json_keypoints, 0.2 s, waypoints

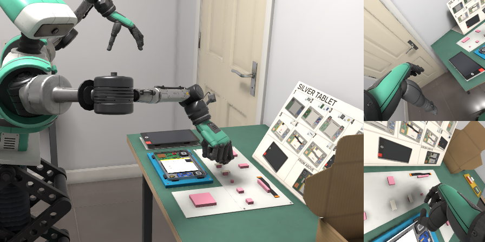R 583 -304 902, -3 5 -100, 62 -78 -6, 8, tips 17 30 106, 18 62 107, 6 43 74, -10 40 66, -21 39 59. L 400 208 1167, 0 0 -100, -100 0 0, 96, tips 15 12 123, 21 -106 124, 4 -106 125, -13 -107 122, -28 -104 102. Base. Camera 83 -1512 1494, 29 90 -33, 96 -29 3
{"right": {"points": [587.1, -310.8, 1021.8, 574.5, -293.5, 902.9, 591.7, -315.1, 901.1], "thumb": [17.2, 30.1, 105.7], "index": [17.9, 62.0, 107.2], "middle": [6.2, 43.5, 73.5], "ring": [-9.8, 40.3, 65.5], "little": [-21.4, 39.0, 59.1]}, "left": {"points": [400.2, 207.6, 1286.6, 342.2, 207.6, 1166.6, 458.2, 207.6, 1166.5], "thumb": [15.1, 12.0, 123.1], "index": [21.1, -105.7, 124.2], "middle": [4.0, -106.2, 125.3], "ring": [-12.6, -106.9, 121.5], "little": [-28.2, -104.4, 102.2]}, "base": [0.0, 0.0, 0.000]}

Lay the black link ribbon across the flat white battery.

{"right": {"points": [612.2, -341.0, 1022.1, 599.2, -326.8, 902.8, 619.7, -345.2, 901.6], "thumb": [18.2, 31.2, 106.7], "index": [17.5, 63.1, 108.4], "middle": [6.0, 43.7, 74.7], "ring": [-9.7, 40.4, 66.5], "little": [-20.4, 39.2, 59.4]}, "left": {"points": [400.1, 207.6, 1286.2, 342.2, 207.5, 1166.1, 458.2, 207.6, 1166.2]}, "base": [-0.2, 0.2, 0.000]}
